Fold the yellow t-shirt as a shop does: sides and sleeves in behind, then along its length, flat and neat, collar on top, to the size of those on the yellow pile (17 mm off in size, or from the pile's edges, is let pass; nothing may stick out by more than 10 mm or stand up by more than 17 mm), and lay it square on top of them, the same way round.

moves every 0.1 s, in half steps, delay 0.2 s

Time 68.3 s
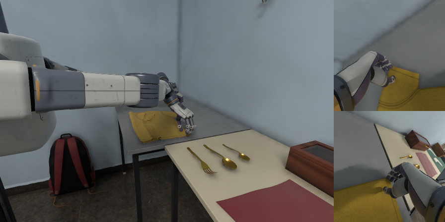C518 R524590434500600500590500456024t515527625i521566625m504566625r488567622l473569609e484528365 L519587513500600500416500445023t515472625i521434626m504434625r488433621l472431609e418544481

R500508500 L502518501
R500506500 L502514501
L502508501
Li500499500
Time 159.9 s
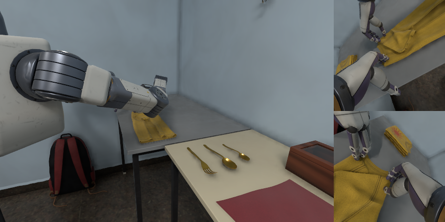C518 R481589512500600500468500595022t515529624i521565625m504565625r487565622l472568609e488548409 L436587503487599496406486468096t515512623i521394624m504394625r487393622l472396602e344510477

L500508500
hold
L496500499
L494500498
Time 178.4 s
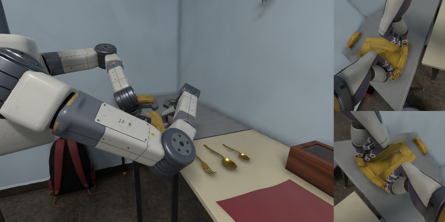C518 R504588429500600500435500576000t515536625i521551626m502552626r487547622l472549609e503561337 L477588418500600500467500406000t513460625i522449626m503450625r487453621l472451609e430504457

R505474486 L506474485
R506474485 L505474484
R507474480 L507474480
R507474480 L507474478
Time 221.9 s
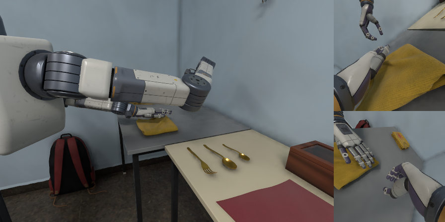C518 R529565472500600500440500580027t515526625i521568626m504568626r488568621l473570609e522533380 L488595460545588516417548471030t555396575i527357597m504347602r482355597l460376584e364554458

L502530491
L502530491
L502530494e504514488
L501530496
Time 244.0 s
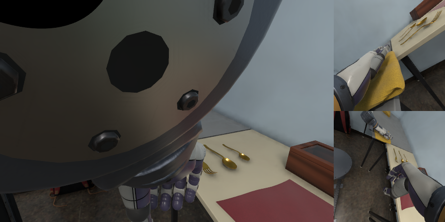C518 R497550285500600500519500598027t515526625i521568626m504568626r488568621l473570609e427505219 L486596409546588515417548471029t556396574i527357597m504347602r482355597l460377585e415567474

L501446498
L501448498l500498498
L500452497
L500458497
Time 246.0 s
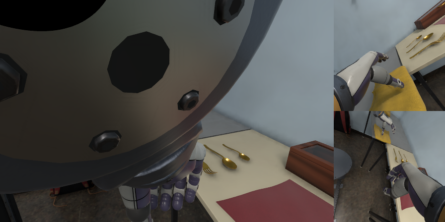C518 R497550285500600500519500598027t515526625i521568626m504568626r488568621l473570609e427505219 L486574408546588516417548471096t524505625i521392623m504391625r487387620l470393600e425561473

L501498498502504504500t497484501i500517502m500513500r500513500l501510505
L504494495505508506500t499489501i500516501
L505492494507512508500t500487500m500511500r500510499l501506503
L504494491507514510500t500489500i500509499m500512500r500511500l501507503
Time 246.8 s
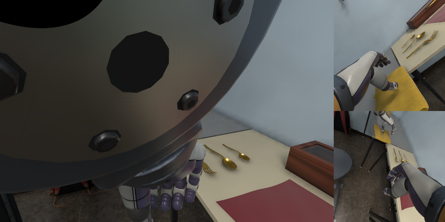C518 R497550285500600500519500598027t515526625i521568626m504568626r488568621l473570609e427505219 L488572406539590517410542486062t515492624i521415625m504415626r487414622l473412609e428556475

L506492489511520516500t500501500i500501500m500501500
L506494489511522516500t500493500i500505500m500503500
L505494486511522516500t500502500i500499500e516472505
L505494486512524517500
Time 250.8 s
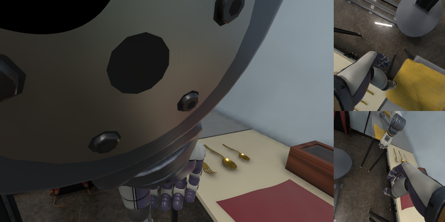C518 R497550286500600500519500598027t515526625i521568626m504568626r488568621l473570609e427505219 L487590391506571571506429570057t515489624i521417625m504417625r487416622l473415609e460538449

hold
L499500504
L499500512
L498502519
L499502524
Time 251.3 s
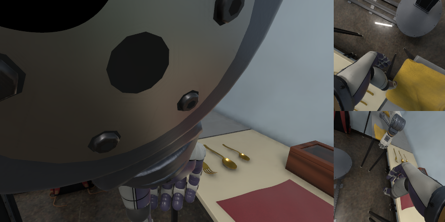C518 R497550285500600500519500598027t515526625i521568626m504568626r488568621l473570609e427505219 L487590392506571571506429570057t515489624i521417625m504417625r487416622l473415609e460538450

L499502527
L501502528
L501502528
L499502527
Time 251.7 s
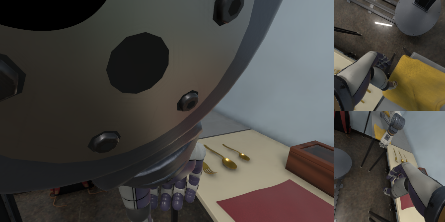C518 R497550286500600500519500598027t515526625i521568626m504568626r488568621l473570609e427505219 L487591397506571570506429570057t515489624i521417625m504417625r487416622l473415609e457538455

L499502524
L500502520
L500502513
hold
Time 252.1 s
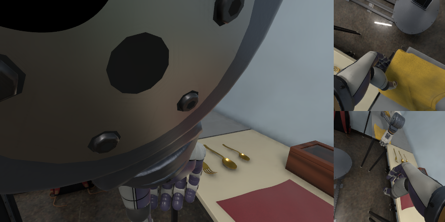C518 R497550286500600500519500598027t515526625i521568626m504568626r488568621l473570609e427505219 L487591403506571570506429570057t515489624i521417625m504417625r487416622l473415609e454537459

hold
Lt500499500i500501500m500501500r500501500l500501500
L500500503t500495500i500505500m500505500r500505500l500504500
L501500506l500504500
L500498507t500495500i500505500m500505500r500505500l500504500
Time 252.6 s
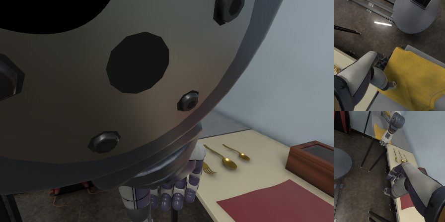C518 R497550285500600500519500598027t515526625i521568626m504568626r488568621l473570609e427505219 L487591404506571571506429570055t515488624i521419625m504418625r487418622l473416609e454537460

Lt500496500i500505500m500505500r500505500l500504500
L500500503t500496500i500505500m500505500r500505500l500504500
Lt500496500i500505500m500505500r500505500l500504500
L500498500t500496500i500505500m500505500r500505500l500504500
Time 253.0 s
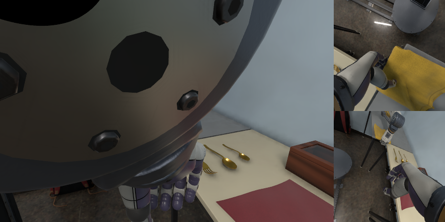C518 R497550286500600500519500598027t515526625i521568626m504568626r488568621l473570609e427505219 L487591405506571570506429570044t515483625i521424625m504424625r487423622l473421609e454537460

L500496500t500496500i500505500m499505500r500505500l500504500
L500496500t500496500i500505500m499505500r500505500l500504500
L500496500t500495500i500505500m500505500r500505500l500504500
L498496499t500495500i500505500m500505500r500505500l500504500
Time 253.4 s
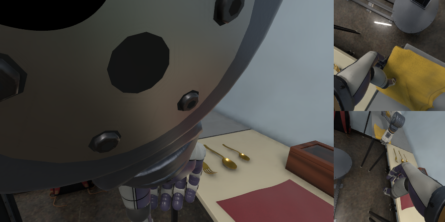C518 R497550285500600500519500598027t515526625i521568626m504568626r488568621l473570609e427505219 L487591405506571570506429570032t515478625i521431625m504431625r487430622l473427609e454537461

L500496497t500495500i500505500m500505500r500505500l500505500
L500496497t500495500i500505500m500505500r500506500l500505500
L501496498t500495500i500505500m500505500r500506500l500505500
L501498498t500495500i500505500m500505500r500506500l500505500
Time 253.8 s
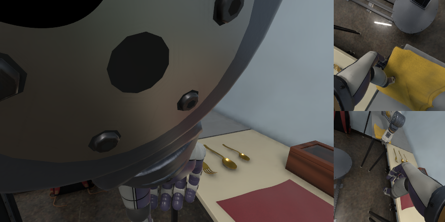C518 R497550285500600500519500598027t515526625i521568626m504568626r488568621l473570609e427505219 L487590405506571570506429570020t515472625i521437625m504437626r487437622l473432609e454537460

Lt500495500i500505500m500506500r500506500l500505500
Lt500495500i500505500m500506500r500506500l500505500
Lt500495500i500506500m500506500r500506500l500506500
Lt500494500i500506500m500506500r500506500l500506500
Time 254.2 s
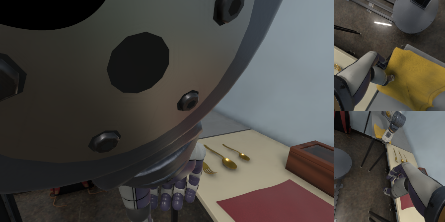C518 R497550285500600500519500598027t515526625i521568626m504568626r488568621l473570609e427505219 L487590404506571570506429570010t515467625i521442626m504443626r487443622l472438609e454536460

Lt500494500i500506500m500506500r500506500l500506500
Lt500493500i500507499m500506500r500506499l500506500
Lt500491499i500507498m500506499l500506500
Lt500488497m501504498l501505500
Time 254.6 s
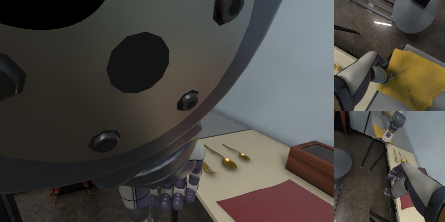C518 R497550285500600500519500598027t515526625i521568626m504568626r488568621l473570609e427505219 L487590404506571570506429570002t515465626i521447626m504449627r487451622l472446610e454536460

Lt502475491i499512495m501508495
Lt503465485i498518493m501511494
Lt504463483i497519492m501512494
hold
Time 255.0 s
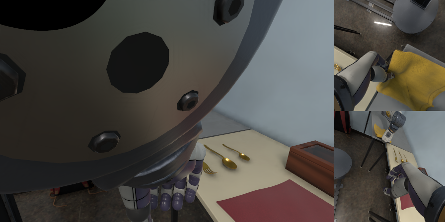C518 R497550285500600500519500598027t515526625i521568626m504568626r488568621l473570609e427505219 L487590404506571571506429570000t515464626i522450626m503450627r487453621l473451610e454536460

hold
hold
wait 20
L500492500497498498500
L500484500494498495500
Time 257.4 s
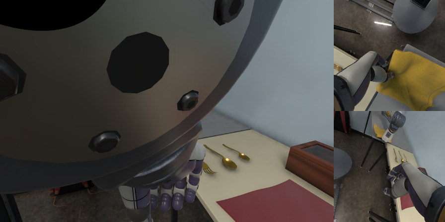C518 R497550285500600500519500598027t515526625i521568626m504568626r488568621l473570609e427505219 L487590404506571570506429570000t516463626i522449626m503450627r487453621l473451610e454536460

L499478502490498493500e490484520
L499474504490496493500
L498472506489496492500
L499472504486496492500
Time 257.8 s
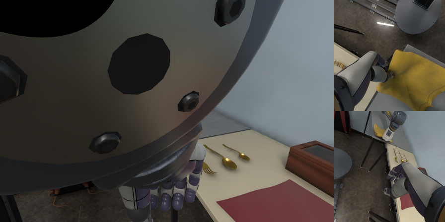C518 R497550285500600500519500598027t515526625i521568626m504568626r488568621l473570609e427505219 L487587404508573567503432573000t516463626i522449626m503450627r487453621l473451610e453535462

L498470506486496492500t503464483
L497466508486496492500
L497466510487496490500
L496466512487494490500
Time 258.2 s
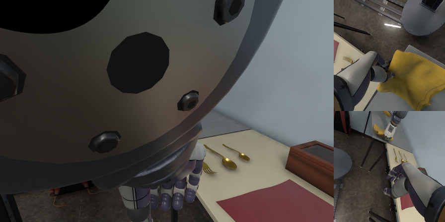C518 R497550286500600500519500598027t515526625i521568626m504568626r488568621l473570609e427505219 L486580405511580560496441580000t516463626i522449626m503450627r487453621l473451610e447532469

L496466512484494491500
L496468512484496491500
L496470512487496490500
L496470512489496492500
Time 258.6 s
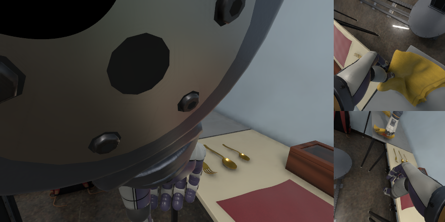C518 R497550285500600500519500598027t515526625i521568626m504568626r488568621l473570609e427505219 L486573407515585551489450586000t516463626i522449626m503450627r487453621l473451610e441531476

L496474512488496493500
L496476512489496494500
L497480510490496493500
L497484508492498494500
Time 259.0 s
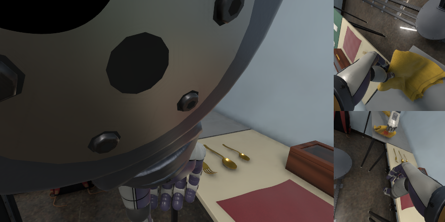C518 R497550285500600500519500598027t515526625i521568626m504568626r488568621l473570609e427505219 L485567409518588544484458589000t516463626i522449626m503451627r487453621l473451610e437530479

L498490506
L499496502
hold
hold
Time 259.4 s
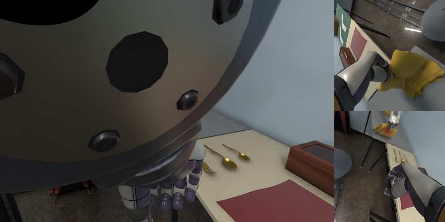C518 R497550286500600500519500598027t515526625i521568626m504568626r488568621l473570609e427505219 L484564411521589540481464591000t516462626i522449626m503451627r487453621l473451610e432529482

hold
L499498502
L499490504497498498500
L498480509492498494500
L496472512490498493500
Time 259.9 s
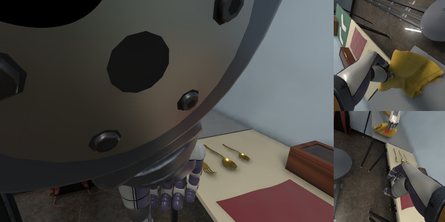C518 R497550285500600500519500598027t515526625i521568626m504568626r488568621l473570609e427505219 L484563411521589540481464591000t516462626i522449626m503451627r487453621l473451610e432529482

L495468514490496493500
L495464516488496493500
L494464518486496492500
L493462522487496490500
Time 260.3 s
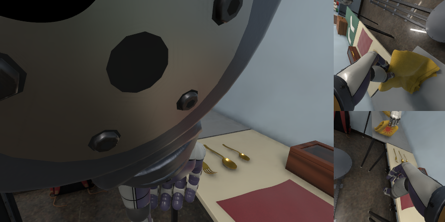C518 R497550285500600500519500598027t515526625i521568626m504568626r488568621l473570609e427505219 L484556414525591533477473593000t515462626i522449626m503451627r487453621l473451610e425527487

L493462525487496490500
L493460530484494491500
L492462534484494491500
L491466538483496490500
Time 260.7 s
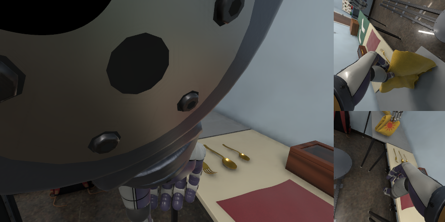C518 R497550285500600500519500598027t515526625i521568626m504568626r488568621l473570609e427505219 L482548419531592524472485595000t515462626i522448626m503451627r487453621l473451610e415525491

L490468543484496488500
L492468547487494490500
L492470547492492494500
L494474548496492499500
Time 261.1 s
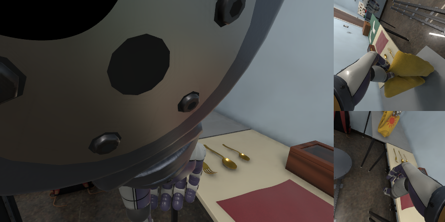C518 R497550286500600500519500598027t515526625i521568626m504568626r488568621l473570609e427505219 L481541428538591515468498595000t515462626i523448626m503451627r487453621l473451610e401523495

L493478550498494499500
L493480552500492500500
L493484552500492500500
L494486551500492500500
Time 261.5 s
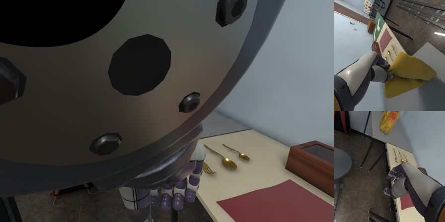C518 R497550285500600500519500598027t515526625i521568626m504568626r488568621l473570609e427505219 L479536438538591515462500593000t515462626i523448626m503451627r487453621l473451610e391521496

L494490548500494500500
L495490546502494501500
L493492545502494501500
L495492544500494500500
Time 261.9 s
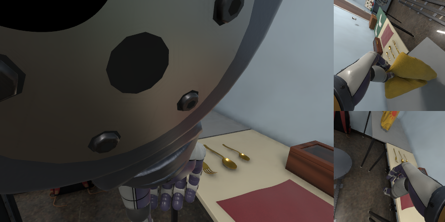C518 R497550285500600500519500598027t515526625i521568626m504568626r488568621l473570609e427505219 L478533448537591517458500591000t515462626i523448626m503451627r487453621l473451610e386519496

L494494541500494500500
L497496538500494500500
L497496533500494500500
L497496530500494500500
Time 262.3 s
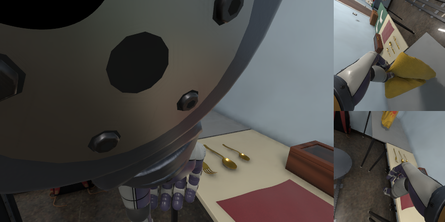C518 R497550286500600500519500598027t515526625i521568626m504568626r488568621l473570609e427505219 L476532457536591519454500589000t515462626i523448626m503451627r487453621l473451610e381518496

L496498525
L498498513
hold
hold
